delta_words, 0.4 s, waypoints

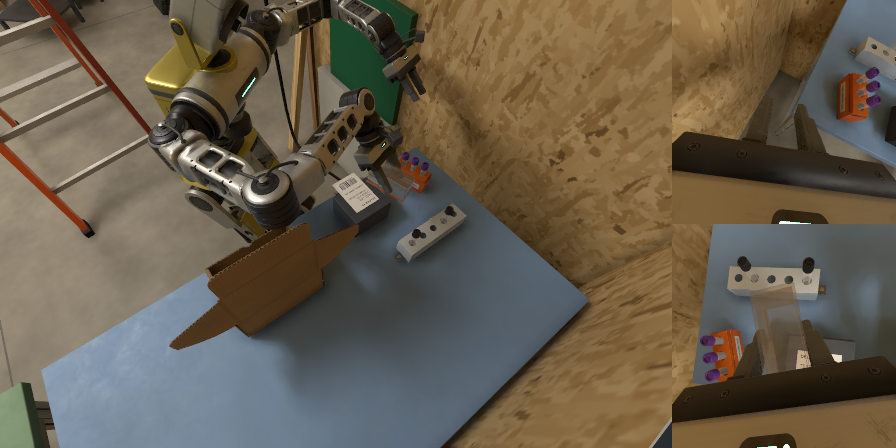R 137 643 496, 46 82 -34, -60 0 -80, 44. L 243 649 828, 58 68 -44, -61 0 -80, 29. Base. Camera 1656, 0 86 50, 100 1 0

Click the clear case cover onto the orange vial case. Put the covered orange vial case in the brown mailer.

R right 84 down 12 away 116 tipaway 4 tipright 8 close 10 L right 0 B500500500
